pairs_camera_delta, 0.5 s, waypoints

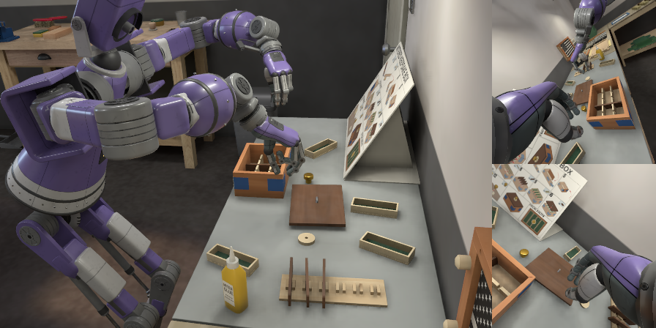R 88 11 1096, 7 88 46, 100 -4 -8, 13, tips 15 32 125, 24 61 126, 6 61 125, -10 40 66. L 91 -184 1351, 11 95 31, -28 -26 92, 22, tips 15 -29 124, 24 -65 125, 6 -66 125, -10 -40 66. Base. Camera 1507, -6 -89 -46

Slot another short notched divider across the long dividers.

R: position x=+39 y=+95 z=-165 rotation rx=+0.0 ry=+4.9 rz=+0.3 grip=-1 thumb thumb_x=+0 thumb_y=+0 thumb_z=+0 index index_x=+0 index_y=+0 index_z=+0 middle middle_x=+0 middle_y=+0 middle_z=+0 ring ring_x=+0 ring_y=+0 ring_z=+0 | L: position x=+0 y=-1 z=+0 grip=+1 thumb thumb_x=+0 thumb_y=+0 thumb_z=+0 index index_x=+0 index_y=-1 index_z=+0 middle middle_x=+0 middle_y=+0 middle_z=+1 ring ring_x=+0 ring_y=-1 ring_z=-1 | base forward=+0 left=+0 turn_left=+0.0
